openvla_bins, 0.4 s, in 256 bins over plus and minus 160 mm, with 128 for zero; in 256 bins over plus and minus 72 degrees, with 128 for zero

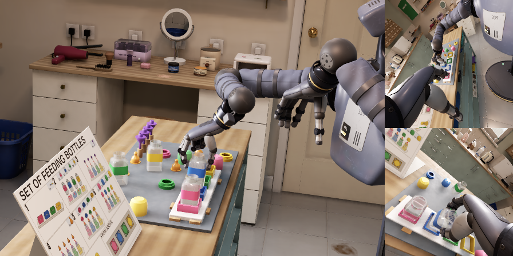R 14 101 1799, -8 95 32, -98 -13 16, 43, tips 15 17 124, 24 74 125, 6 74 125, -10 42 56, -22 42 51. L 253 6 1438, -8 95 32, 36 32 -88, 96, tips 15 12 123, 21 -106 124, 4 -106 125, -13 -107 122, -28 -104 102. Camera 784, 7 -95 -32

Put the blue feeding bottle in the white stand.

128 140 132 128 128 128 73 128 128 128 128 128 128 128 128 128 128 128 128 128 128 128 128 128 128 128 128 128 255 128 128 128 128 128 128 128 128 128 128 128 128 128 128 128
